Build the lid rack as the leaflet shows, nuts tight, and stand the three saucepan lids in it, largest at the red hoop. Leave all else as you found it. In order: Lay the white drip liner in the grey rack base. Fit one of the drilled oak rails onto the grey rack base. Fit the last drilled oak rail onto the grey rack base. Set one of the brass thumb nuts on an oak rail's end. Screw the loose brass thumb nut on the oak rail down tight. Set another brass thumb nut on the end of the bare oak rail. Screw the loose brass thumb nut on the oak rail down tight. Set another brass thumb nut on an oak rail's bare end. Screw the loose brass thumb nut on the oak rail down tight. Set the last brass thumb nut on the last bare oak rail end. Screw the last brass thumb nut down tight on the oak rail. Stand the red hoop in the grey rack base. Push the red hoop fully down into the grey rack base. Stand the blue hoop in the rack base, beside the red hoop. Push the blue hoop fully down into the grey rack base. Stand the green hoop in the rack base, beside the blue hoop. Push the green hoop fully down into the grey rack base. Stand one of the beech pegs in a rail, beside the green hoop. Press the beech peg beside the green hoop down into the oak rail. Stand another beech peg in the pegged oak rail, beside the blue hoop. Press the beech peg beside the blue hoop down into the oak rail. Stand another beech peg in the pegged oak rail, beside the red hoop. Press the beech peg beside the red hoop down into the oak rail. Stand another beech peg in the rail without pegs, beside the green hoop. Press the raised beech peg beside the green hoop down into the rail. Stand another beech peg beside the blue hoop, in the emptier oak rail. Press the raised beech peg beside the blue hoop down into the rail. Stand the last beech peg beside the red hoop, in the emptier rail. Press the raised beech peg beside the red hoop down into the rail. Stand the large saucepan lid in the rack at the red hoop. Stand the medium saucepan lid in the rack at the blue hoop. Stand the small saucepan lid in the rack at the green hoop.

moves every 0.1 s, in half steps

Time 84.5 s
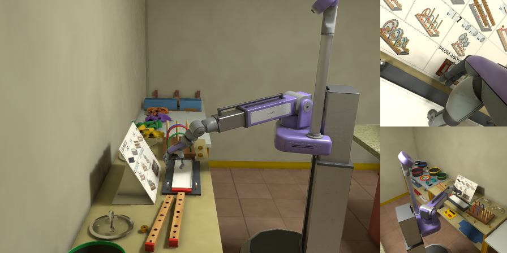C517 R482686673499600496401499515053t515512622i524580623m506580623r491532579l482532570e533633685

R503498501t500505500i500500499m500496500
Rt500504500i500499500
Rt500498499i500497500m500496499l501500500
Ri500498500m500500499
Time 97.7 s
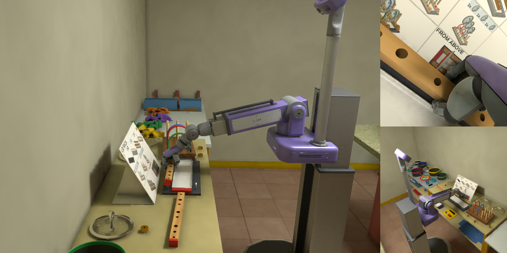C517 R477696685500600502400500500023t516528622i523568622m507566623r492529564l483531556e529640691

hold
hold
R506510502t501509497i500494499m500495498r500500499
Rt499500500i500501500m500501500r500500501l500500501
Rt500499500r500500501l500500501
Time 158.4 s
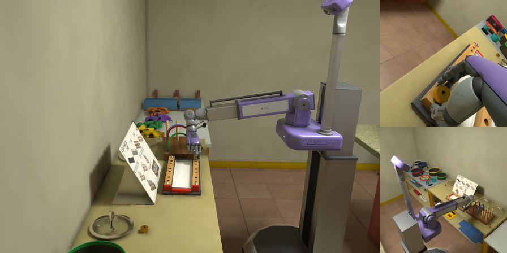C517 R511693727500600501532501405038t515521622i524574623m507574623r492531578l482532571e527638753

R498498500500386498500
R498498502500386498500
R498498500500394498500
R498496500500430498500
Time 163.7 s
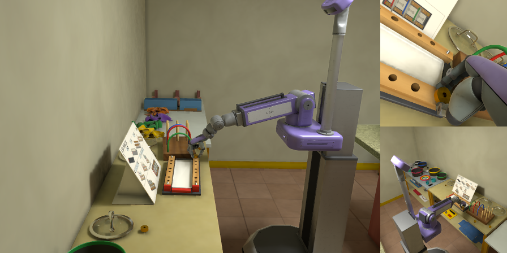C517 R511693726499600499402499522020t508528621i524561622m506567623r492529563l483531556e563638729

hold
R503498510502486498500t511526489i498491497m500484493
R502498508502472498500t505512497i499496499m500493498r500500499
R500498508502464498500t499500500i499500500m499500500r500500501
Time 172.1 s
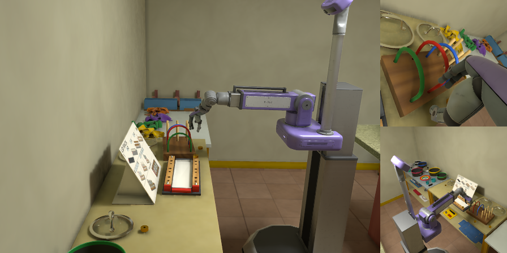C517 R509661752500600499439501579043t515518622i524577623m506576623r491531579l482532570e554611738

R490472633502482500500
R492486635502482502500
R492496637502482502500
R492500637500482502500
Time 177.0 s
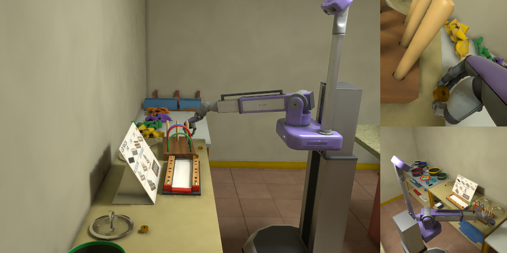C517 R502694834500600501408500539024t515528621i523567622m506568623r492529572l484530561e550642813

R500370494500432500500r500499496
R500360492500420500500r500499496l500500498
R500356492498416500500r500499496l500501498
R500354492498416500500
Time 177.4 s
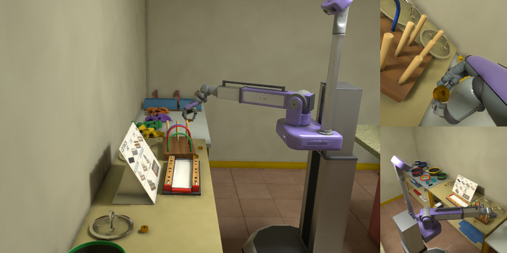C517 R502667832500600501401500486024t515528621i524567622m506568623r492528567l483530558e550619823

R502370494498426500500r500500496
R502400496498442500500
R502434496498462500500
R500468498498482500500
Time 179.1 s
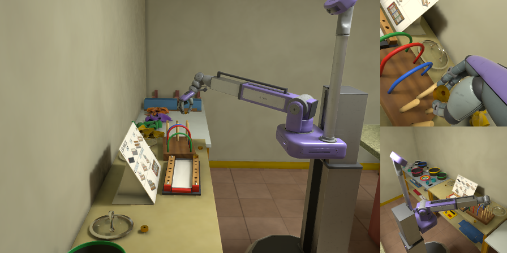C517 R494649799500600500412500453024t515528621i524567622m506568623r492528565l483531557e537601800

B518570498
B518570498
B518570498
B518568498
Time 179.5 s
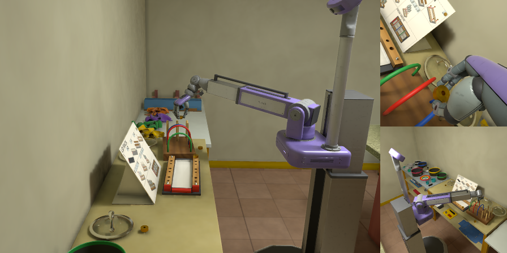C517 R488649770500600500412500453024t515528621i524567622m506568623r492528565l483531557e531601772

B518566498
B516562499
B515557499
B513550499
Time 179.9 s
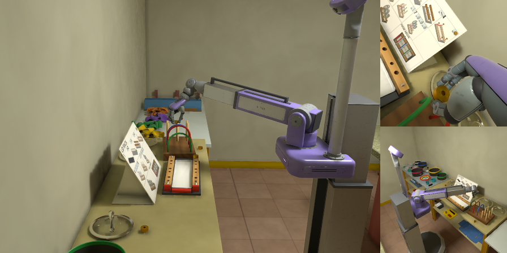C517 R482649745500600500411500454024t515528621i524567622m506568623r492528565l483531557e524601746

B511543498
Rt502510498m499493498r500501497l501500500 B509534499
B506525499
B504515500
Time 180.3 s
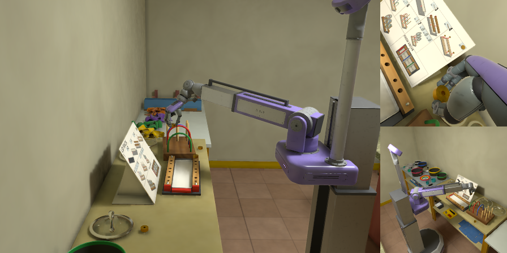C517 R478649730500600500411500454024t516528622i524567622m506567623r492529565l483531556e521601732

hold
hold
hold
hold
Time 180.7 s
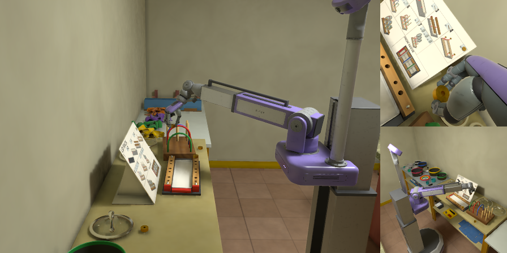C517 R478649730500600500411500454024t516528622i524567622m506567623r492529564l483531556e521601730

Rt500511497l500500501
hold
hold
R502522498
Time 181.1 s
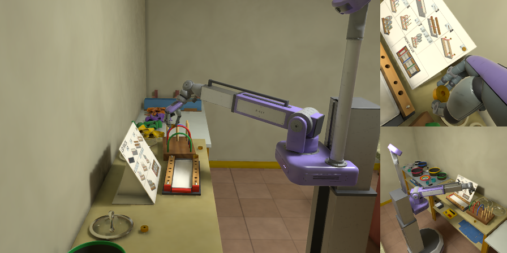C517 R478649730500600500411500454024t515528622i524567622m506567623r492529564l483531556e521601730

R502548496
R502582494
R502600494
R503612492
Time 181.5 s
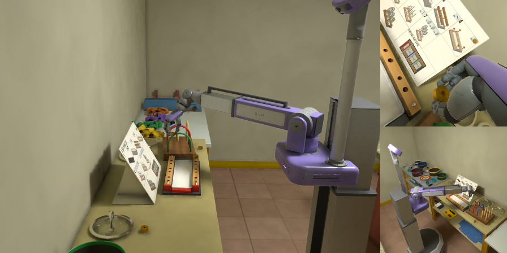C517 R478663729500600500411500454024t515528622i524567622m506567623r492529564l483531556e521614729

R503606492
R503586492
R502560496500498500500
R502530498t499510497i499496500
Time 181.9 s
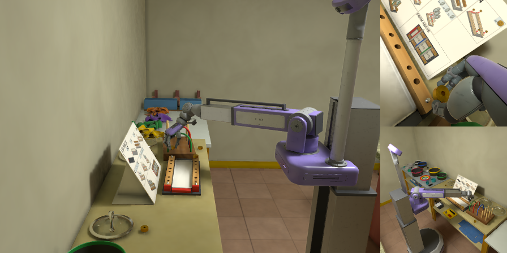C517 R478682727500600500411500454024t515528622i524567622m506567623r492529564l483531556e521629728

hold
R502498498
hold
hold
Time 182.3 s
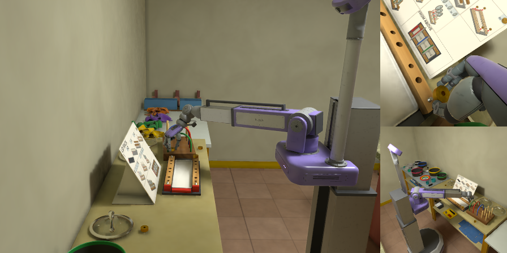C517 R478683727500600500412500453024t514528622i523567623m505567623r492529564l483531556e521630728

R500512500500496500500
R498526500502492500500
R498532498502492500500
R500526498500494500500
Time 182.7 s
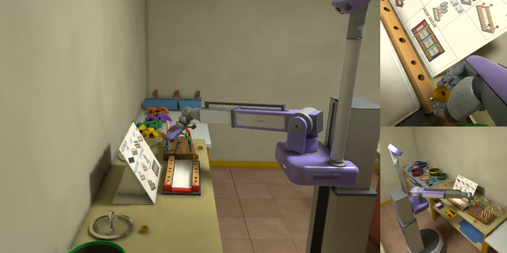C517 R478687727500600501414500450024t514528622i523567623m505567623r492529564l483531556e520634729

R502518498
R502510500
R500504500
R498500498
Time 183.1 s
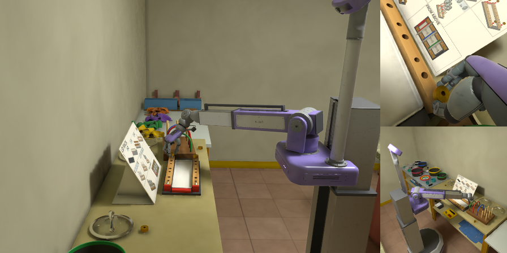C517 R478690727500600500414500449024t514528622i523567623m505567623r492529564l483531556e519637729

R502500498
R504498500
R504498502
R500500504
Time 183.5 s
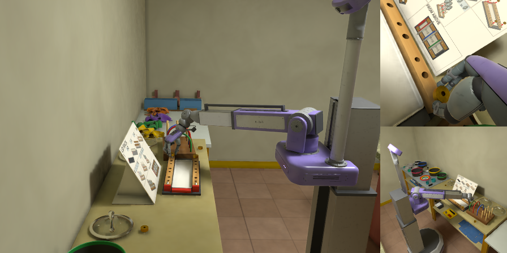C517 R478691727500600500414500449024t514527622i523566623m505567623r492529564l483531556e520637729

R500504502
R500506500
R502504498
hold
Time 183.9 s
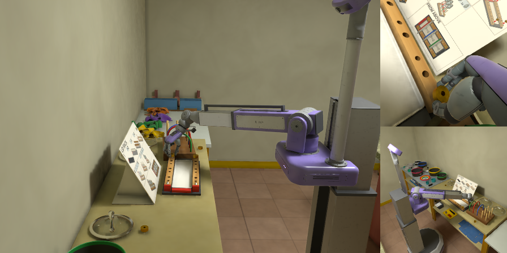C517 R478692727500600500414500449024t514527622i523566623m505567623r492529564l483531556e519638729

hold
R498498498500544500500
R496496498500586500500
R498496498502612500500
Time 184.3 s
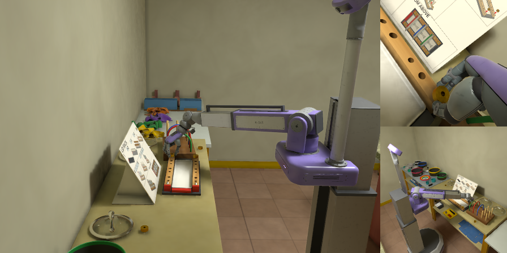C517 R477692727501600500403501474024t513527622i523566623m506566623r492529564l483531556e523637723

R500498500502614500500t502512497m501495498
R500496500502612502500
R500496500502610502500
R500496500502612500500
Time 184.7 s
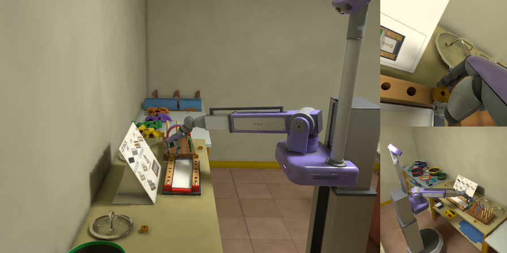C517 R477692727501600499412501548024t513528622i523566623m507567623r492529564l483531556e525637705

R500498500502614500500
R500498500502614500500
R500496502504616500500t503510497m499493498
R500496502502614498500
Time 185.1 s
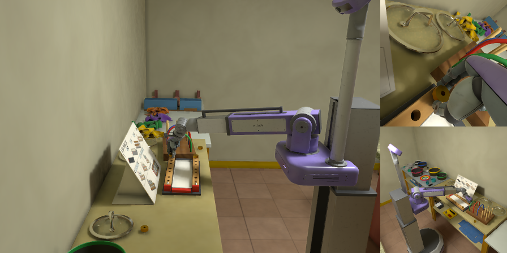C517 R477692727500600499470501595024t514528622i523566623m507568623r492529564l483531556e512637693

R502498502502616498500
R502498502502616498500
R502496502502616498500
R502496500500616498500
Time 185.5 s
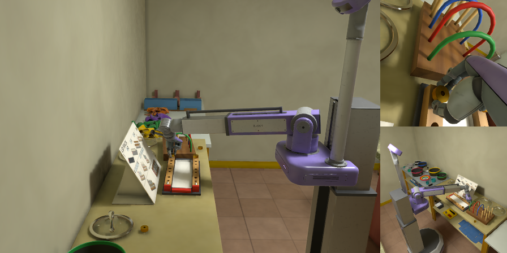C517 R477692727499600500546500589024t515528622i523566623m506567623r492529564l483531556e492638693

R502496500498616498500
R504496500498616498500
R504496500498610498500
R504496500498576496500
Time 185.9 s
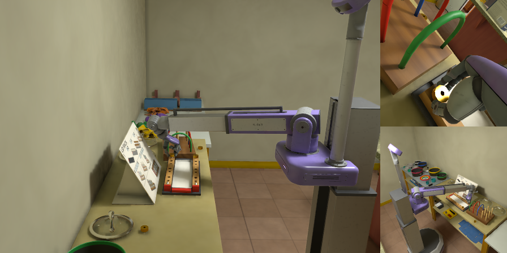C517 R477692727499600500595501531024t516528622i523567623m506567623r492529564l483531556e476638706

R502496500498534496500
hold
hold
R504496498500496500500t500508498m500496499
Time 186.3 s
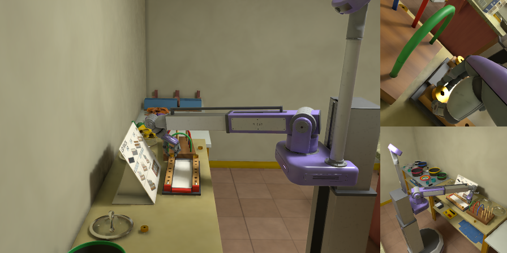C517 R477692727500600500599500516024t516527622i523567623m506567623r492529564l483531556e473638710

R502496498500486500500t500503499i500499499m500498499r500500499
R502498498500450500500t500499500i500501500m500501500r500499500l499500500
R500498498500412502500r499500500l500500499
R500498496500390502500i500501500m500501500r500501500l501500500
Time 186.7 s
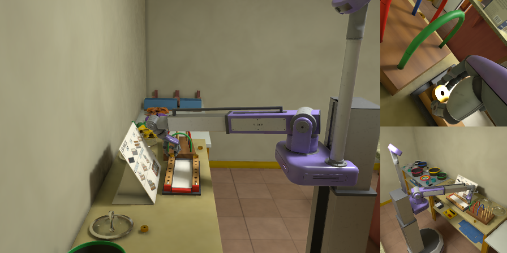C517 R477692727500600499589500545027t516526622i524568623m506568623r492529564l482531556e477638703

R500496498500386500500t499499500m500501500r500501500l501500500
R500498498502384500500t500497500i500501500m500503500
R500498498502382502500t500495500i500505500m500506500r500500503l500500503
R502496498502384502500t500496500i500505500l500500505
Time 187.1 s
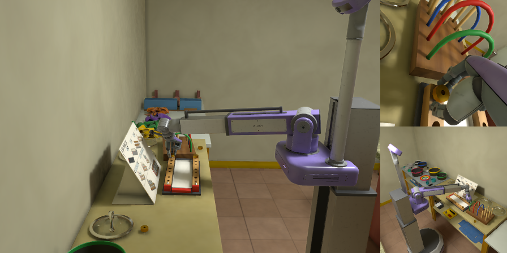C517 R477692727501600499532501595032t516524622i524571623m506571623r492529565l483531556e495638691

R504496500500384502500m500503500r500499507l500501510
R504498500500384502500r500499507l500500506
R504498500500384502500l500500506
R504496500500386502500r499501503l500500505
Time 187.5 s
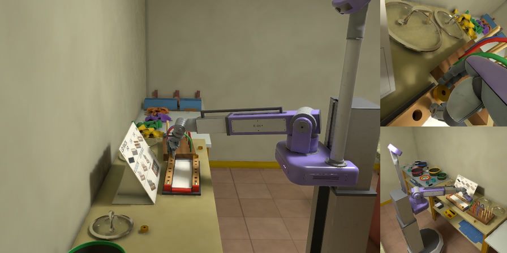C517 R477692726502600499455502589038t516521622i524574623m506575623r492528573l482531565e515637694

R504496502500388504500t499500500r499501502
R502496504500390504500r499501502
R502498504500392504500r500501502l500501502
R500496504500388502500l500501502
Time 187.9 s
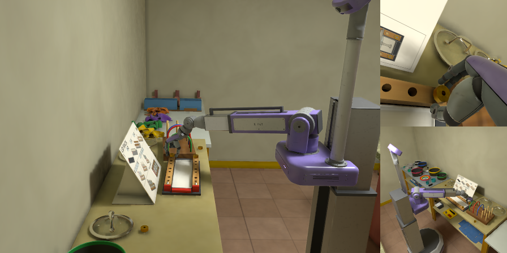C517 R478692727502600500406501535038t515521622i524574623m506574623r491530577l482531568e525637707

R500496502498386502500r500501501
R500496502498384502500r500501501l500501502
R500498502498386502500
R500498502498418502500
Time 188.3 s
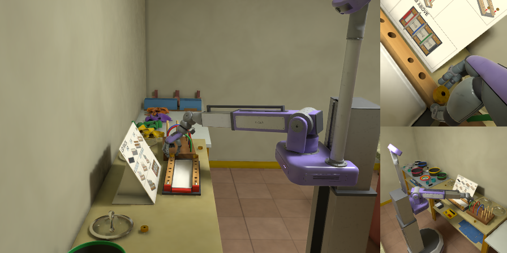C517 R478692727501600501405501468038t515521622i524574623m506574623r492531578l482532570e521637726

hold
R502496500498490500500
hold
hold
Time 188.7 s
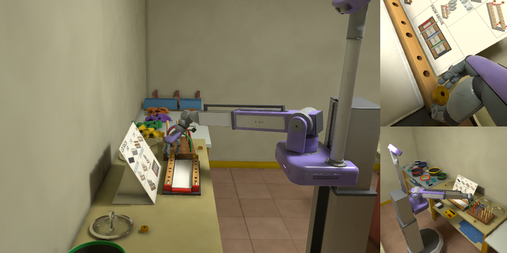C517 R478691727500600501417500444038t515521622i524574623m506574623r492531579l482532570e518637730

R500500498t500503500i500497500m500497500
R498500498t500506500i500493500m500493500
Rt500505500i500492500
Rt500504500m500495500
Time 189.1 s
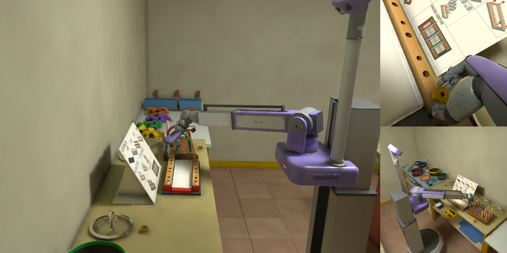C517 R477692727500600501417500445029t515525622i524568623m506569623r492531579l482532570e518638730

Rt500500499i500496500
Rt501505498i500498499m500498499r500500498l501500499
Rt501507498m500498499r500499496l501499497
R502498500500508500500t501506499l501499496
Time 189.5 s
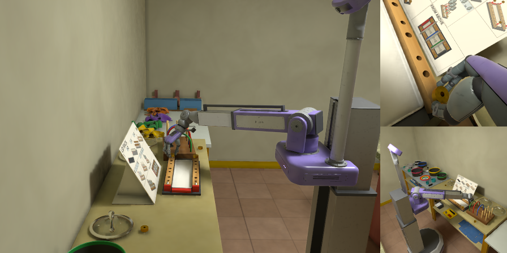C517 R477692727500600501417500445026t515526621i524566623m506567623r492531576l482532568e518638730

R502498500500544500500t500506499r500499496l501499496
R502498498500584500500t500507499i499497500m500498499r500499496l502499496
R502498498500610500500t501508498i499496500m500497499r500499496l502500496
R502498498500616500500t503509498r500499496l501500496
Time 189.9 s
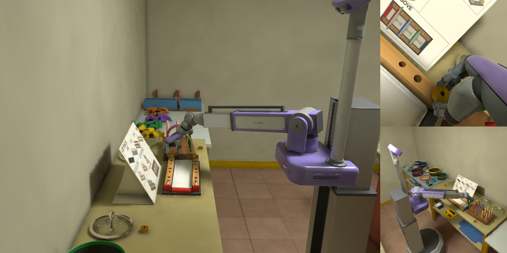C517 R477692727501600500400501498025t513527621i524566623m506567622r492530572l484531563e524637720

R500498498502616502500t504510498i499495499m500495499r500499496l501500496
R500498498502612502500t504510497m500495498r500499496l500500497
R500498500502610502500i499494498r500499496l500500497
R500498500502612500500r500499496
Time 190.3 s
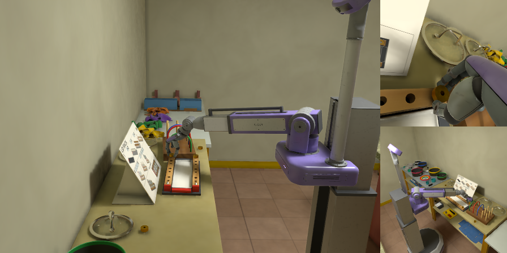C517 R477692727501600499420501560024t514528621i523567623m506566622r492528568l483531559e523637702

R500498500502614500500
R500498500502616500500i499494499r500500497l500500499
R500498500502616498500
R500496500502616498500
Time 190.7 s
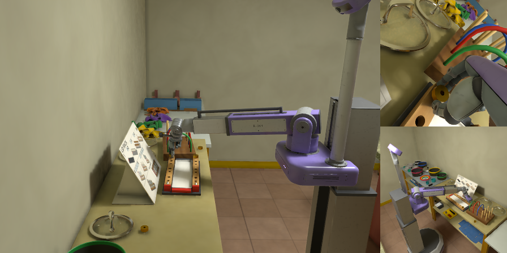C517 R477692727500600499495501600024t515528621i523567623m506566622r492528565l483531557e509637692

R500498502502618498500
R502498502502618498500t502509498m500496499r500501498
R502498502500618498500
R502496500500618498500
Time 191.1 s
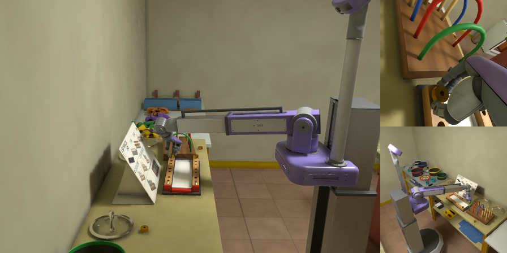C517 R477692727499600500568501573024t515527622i523566623m506566622r492529564l483531557e488638695

R502496500500616498500
R502498500498614496500
R502496502498582496500t501511497i499493499m500496499r499500498
hold
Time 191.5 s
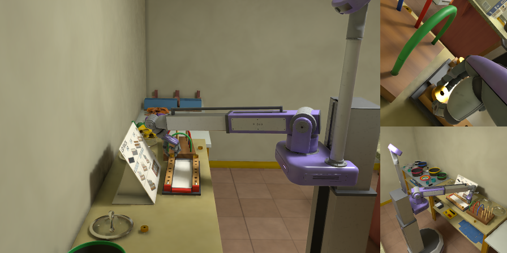C517 R477692727500600500598500520024t515527622i523566623m506566622r492529564l483531557e474638708

R504496500500510500500
hold
hold
R502498500498496500500t501507498i500496499m500498499r500500499
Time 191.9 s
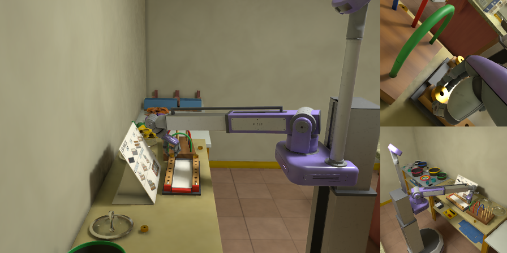C517 R477692727500600500599500516024t514527622i523566623m506566622r492529564l483531557e474638709

R502498500500486500500t500501500i500499500m500499500r500500499
R500498500500450500500t500499500i500501500m500501500r499500500
R500498498500414500500r499500500
R500498498500390500500t500499500i500501500m500501500r500500499
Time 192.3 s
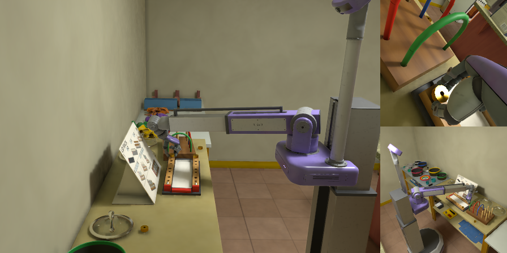C517 R477692727500600499585500553027t515526622i524569623m506567623r491529565l482531557e478638703

R500498498500386500500t500499500m500501500r500500499
R500498498502384502500t500496500i499503500m500504500
R502496498502384502500t500495500i500506500m500507500r500501504l500500502
R504496498500384502500t500496500i500505500m500505500r500501506l500500508
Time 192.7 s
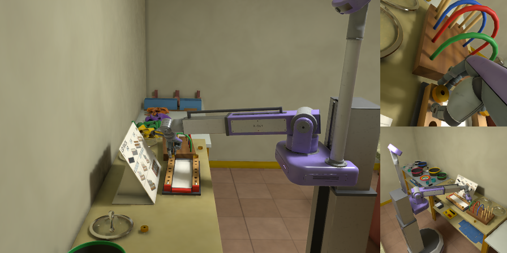C517 R477692727501600499521500598036t514522622i523573623m506573623r492529566l482531558e495638691

R504498500500386502500l500500506
R502498500500386502500r499502509l500501509
R504498500500386502500
R504498500500388504500r500501506l500502505
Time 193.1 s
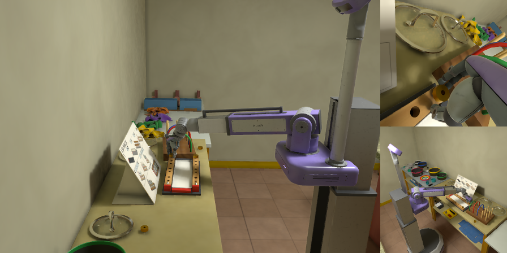C517 R478692727502600500446501584038t514521622i524574623m506574623r491531576l482531567e515637694

R504498502498390504500l500501502
R502496502498392504500r500500501l500501502
R500496502498392502500l500500502
R500496502498390502500
